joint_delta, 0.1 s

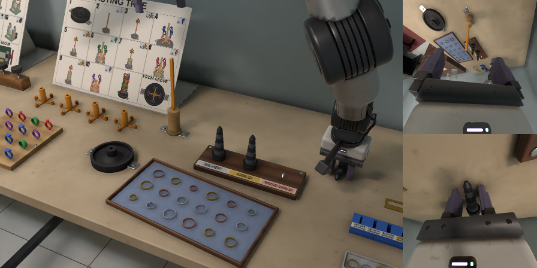R joints -24 31 -7 72 34 -37 7, 187 -471 19, 18 -3 -98, 19 98 0, 34. L joints 23 20 -62 118 46 -102 117, 279 13 319, -20 -18 -96, 67 -74 0, 94. Torso joints 726. Base. Camera -669 -430 670, 77 27 -57, 34 -94 0

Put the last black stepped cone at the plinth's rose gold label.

R505497497490494508496500 B500500500
